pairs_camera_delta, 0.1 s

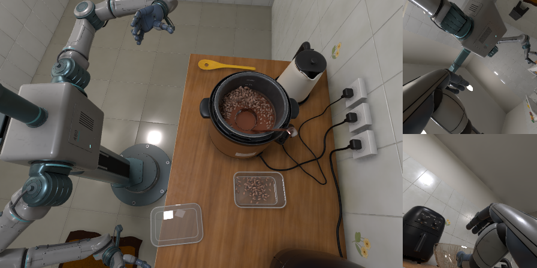R -192 472 669, 96 28 4, 5 -5 -100, 45, tips 15 18 122, 21 78 123, 4 78 122, -12 79 120, -28 80 107. L -159 -332 664, 39 74 -55, 92 -37 15, 93, tips 15 10 122, 22 -104 119, 4 -105 123, -13 -105 120, -28 -102 98. Camera 1754, -2 -33 -94

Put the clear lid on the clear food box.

R: position x=-18 y=-18 z=+24 rotation rx=-3.8 ry=-2.2 rz=-4.8 thumb thumb_x=+0 thumb_y=-1 thumb_z=+0 index index_x=+0 index_y=+0 index_z=+0 ring ring_x=+0 ring_y=+1 ring_z=+0 little little_x=+0 little_y=+0 little_z=+0 | L: position x=+0 y=+0 z=+0 thumb thumb_x=+0 thumb_y=+0 thumb_z=+0 index index_x=+0 index_y=+0 index_z=+0 middle middle_x=+0 middle_y=+0 middle_z=+0 ring ring_x=+0 ring_y=+0 ring_z=+0 little little_x=+0 little_y=+1 little_z=+0
